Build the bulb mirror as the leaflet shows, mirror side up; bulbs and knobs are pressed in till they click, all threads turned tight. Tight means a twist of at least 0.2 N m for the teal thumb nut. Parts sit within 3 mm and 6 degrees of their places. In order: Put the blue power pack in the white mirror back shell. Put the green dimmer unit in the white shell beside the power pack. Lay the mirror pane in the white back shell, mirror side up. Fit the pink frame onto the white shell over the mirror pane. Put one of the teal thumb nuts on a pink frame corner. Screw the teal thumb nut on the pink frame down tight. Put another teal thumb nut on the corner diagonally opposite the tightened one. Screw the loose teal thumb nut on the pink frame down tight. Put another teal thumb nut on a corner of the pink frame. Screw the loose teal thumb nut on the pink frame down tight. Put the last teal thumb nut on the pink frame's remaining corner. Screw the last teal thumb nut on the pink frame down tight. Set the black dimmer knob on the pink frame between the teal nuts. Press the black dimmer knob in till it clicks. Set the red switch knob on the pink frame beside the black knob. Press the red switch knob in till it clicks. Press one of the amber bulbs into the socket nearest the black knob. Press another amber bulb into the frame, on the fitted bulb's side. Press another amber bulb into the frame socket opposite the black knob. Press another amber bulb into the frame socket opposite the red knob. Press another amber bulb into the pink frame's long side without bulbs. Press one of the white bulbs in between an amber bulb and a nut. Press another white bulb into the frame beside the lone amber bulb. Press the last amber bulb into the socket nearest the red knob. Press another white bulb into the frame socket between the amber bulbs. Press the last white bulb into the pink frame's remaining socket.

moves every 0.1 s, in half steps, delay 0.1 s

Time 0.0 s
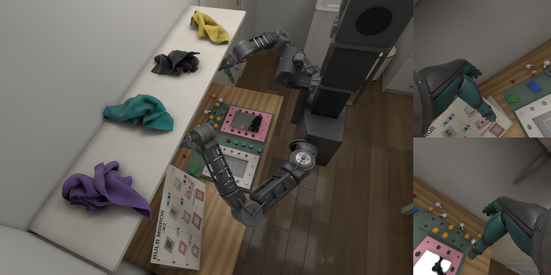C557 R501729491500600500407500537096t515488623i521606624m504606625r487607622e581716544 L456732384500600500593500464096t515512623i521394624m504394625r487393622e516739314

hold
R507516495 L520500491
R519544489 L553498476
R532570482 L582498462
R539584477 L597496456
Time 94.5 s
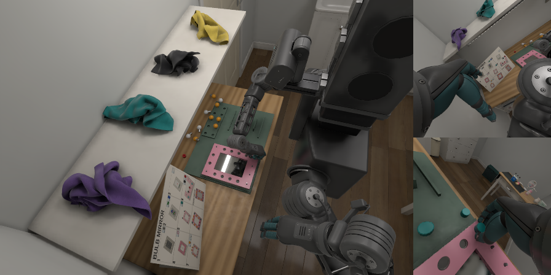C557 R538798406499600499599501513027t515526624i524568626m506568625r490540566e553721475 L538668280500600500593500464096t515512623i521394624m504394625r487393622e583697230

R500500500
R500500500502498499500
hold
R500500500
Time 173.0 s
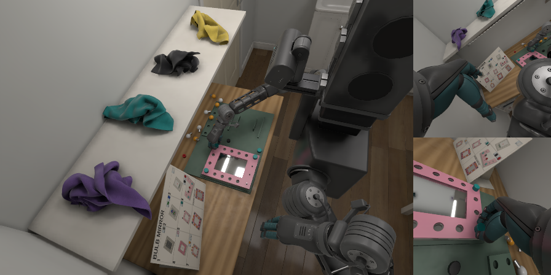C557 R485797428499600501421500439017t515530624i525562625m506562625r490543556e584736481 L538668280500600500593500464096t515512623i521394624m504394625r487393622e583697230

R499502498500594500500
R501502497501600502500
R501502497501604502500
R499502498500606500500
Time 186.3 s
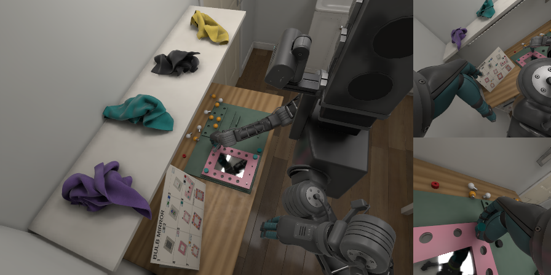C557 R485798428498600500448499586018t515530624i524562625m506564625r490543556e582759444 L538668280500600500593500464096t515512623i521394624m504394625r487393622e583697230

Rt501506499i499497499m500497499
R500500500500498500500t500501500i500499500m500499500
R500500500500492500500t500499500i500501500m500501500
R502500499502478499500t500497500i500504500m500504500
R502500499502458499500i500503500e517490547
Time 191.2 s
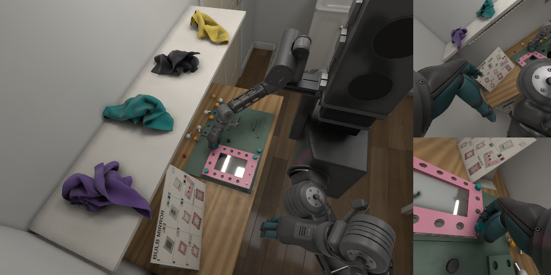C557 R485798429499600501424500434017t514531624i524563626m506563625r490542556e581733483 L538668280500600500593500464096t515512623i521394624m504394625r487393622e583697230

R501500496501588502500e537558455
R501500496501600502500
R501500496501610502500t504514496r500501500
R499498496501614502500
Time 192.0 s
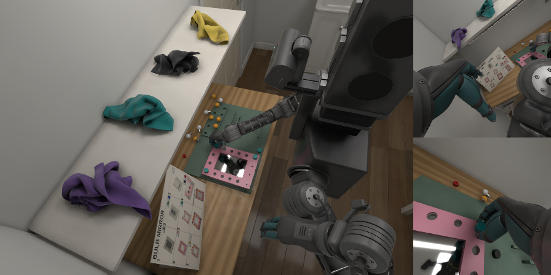C557 R485798428499600499427499569017t514531624i524563626m506563625r490543556e586757453 L538668280500600500593500464096t515512623i521394624m504394625r487393622e583697230

R497498497502522499500
Rt505514496i498492498
hold
Rt503509498i499495499m500496499
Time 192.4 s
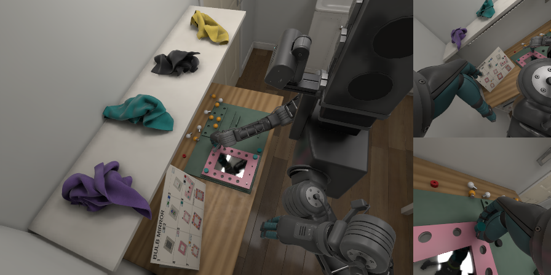C557 R485798428499600500449499586018t514530624i524563626m506563625r490543556e582759444 L538668280500600500593500464096t515512623i521394624m504394625r487393622e583697230

R497498499500496500500t500502500i500499500m500499500
R497498499500490500500t500499500i501501500m500502500
R499500498501478502500t500497500i500503500m500504500
R499500498501458502500t500497500i500503500
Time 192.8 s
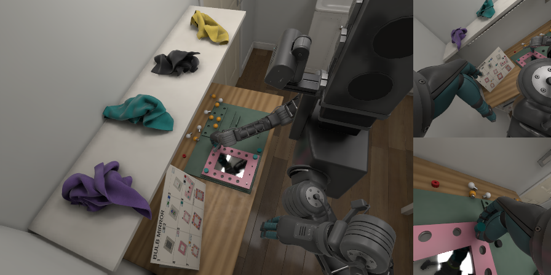C557 R485798428499600500447499585019t514529624i524564626m506563625r490543556e582759445 L538668280500600500593500464096t515512623i521394624m504394625r487393622e583697230

R500500500502426499500e531476578
R499500503502400499500t500499500
R501498504500388500500i500501500m500501500r500499502
R503498501500388500500r500498505
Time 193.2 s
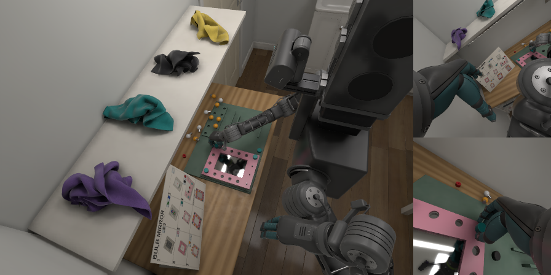C557 R485798428499600502413498549026t514526624i524567626m506567625r490543556e587754459 L538668280500600500593500464096t515512623i521394624m504394625r487393622e583697230

R501498502500390500500t501500500i500501499r500498506e495428593
R498500501497396499500r500499506
R499498503497404499500r500499505
R499498503498412501500
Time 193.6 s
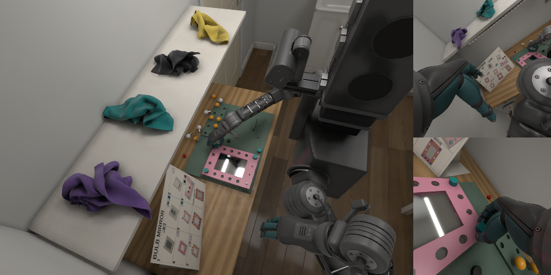C557 R485798428499600502404500473026t515526624i524568625m506568625r490541562e588741478 L538668280500600500593500464096t515512623i521394624m504394625r487393622e583697230

R499500503498414501500r500500502e448442532
R499500503500412500500t500499500e434440522
R495498504500410500500
R497498499499402498500
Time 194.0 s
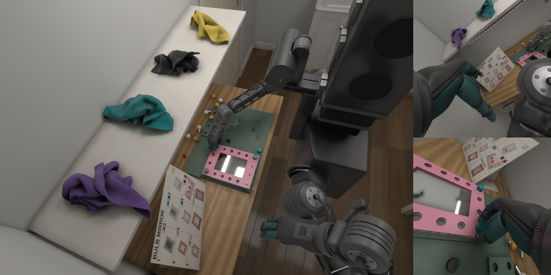C557 R485798429498600502439500421027t515526624i524568625m506568625r490540566e577729485 L538668280500600500593500464096t515512623i521394624m504394625r487393622e583697230

R499500496499394498500
R497498499500390500500
R497498499502388499500e404484441
R499498498501386497500
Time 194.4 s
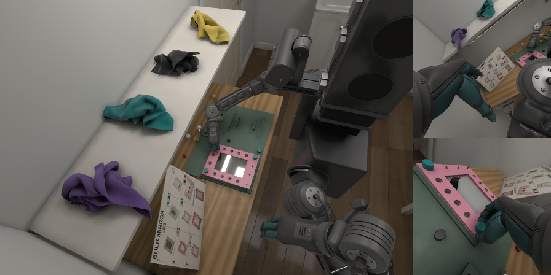C557 R485798429498600501508501400028t515526624i524568625m506568625r490540566e562727477 L538668280500600500593500464096t515512623i521394624m504394625r487393622e583697230

R497498499503386497500
R499500498504386499500
R499500498504386499500e434470430
R500498500504386499500
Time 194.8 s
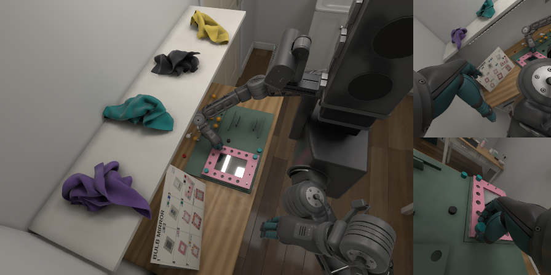C557 R485798428498600500578502438028t515526624i524568625m506568625r490540566e544723463 L538668280500600500593500464096t515512623i521394624m504394625r487393622e583697230

R498498501504388499500
R500500500504418499500
R500500500504462499500
hold
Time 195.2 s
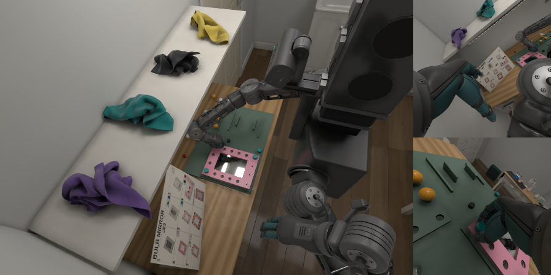C557 R485798428499600500600501507028t515526624i524568625m506568625r490540566e536719454 L538668280500600500593500464096t515512623i521394624m504394625r487393622e583697230

R500498500
hold
Rt500502500i499499500m500497500
Rt500505500i499496500m500495500
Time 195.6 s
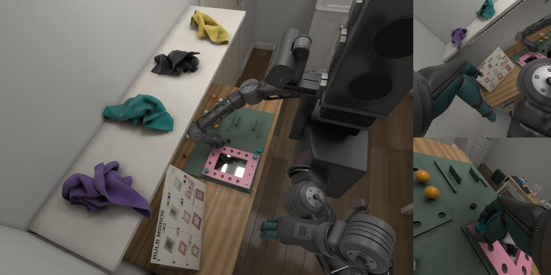C557 R485798428499600501599501511028t515526624i524568625m506568625r490540566e536719453 L538668280500600500593500464096t515512623i521394624m504394625r487393622e583697230

R500500500500504500500m500495500
R500500500500514500500t500504500i500496500
R498500501500528500500t500501500i500501500m500498499
R498500501498558501500t501506498i500498499m500496498r500500499e513506519
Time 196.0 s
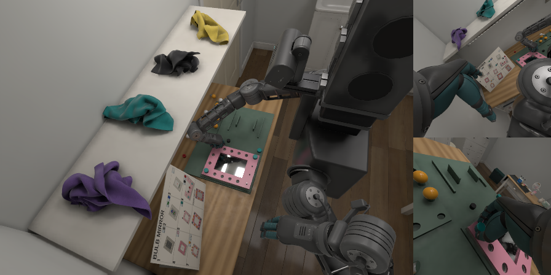C557 R485798428499600501600501507021t515529625i524565625m506564626r490540566e536719454 L538668280500600500593500464096t515512623i521394624m504394625r487393622e583697230

R501502502499590503500t502511497i499495499m500494498r500500497
R501502504500608500500t502513496i499493498m500493497
R501500504498612501500r500500497e557522564
R501500504498614501500t503513496i499493498m500493497r500500497
